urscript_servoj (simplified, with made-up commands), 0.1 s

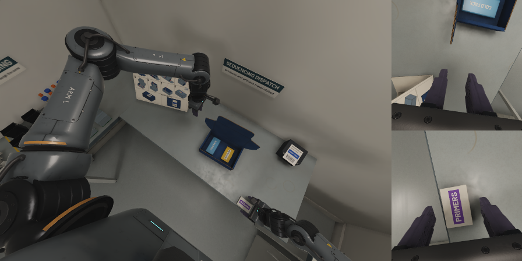R joints 66 66 -124 115 -26 -16 -141, 269 -265 846, 3 31 -95, 99 -11 0, 76. L joints 98 33 -114 90 -70 7 -123, 528 217 1052, 0 0 -100, -100 -1 0, 32. Torso joints 556. Base. Camera 209 30 1665, 33 20 -92, 53 -85 0
right: servoj([1.1536, 1.1471, -2.1689, 2.0053, -0.4559, -0.2826, -2.4605])
right: rq_move(50)
left: servoj([1.7173, 0.5811, -1.9967, 1.5674, -1.2285, 0.1259, -2.1463])
left: rq_move(167)
set_torso([0.556])
set_base([0.000, 0.000, 0.0000])

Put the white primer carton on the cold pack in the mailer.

right: servoj([1.1037, 1.1040, -2.1714, 1.9427, -0.4035, -0.2751, -2.4788])
right: rq_move(56)
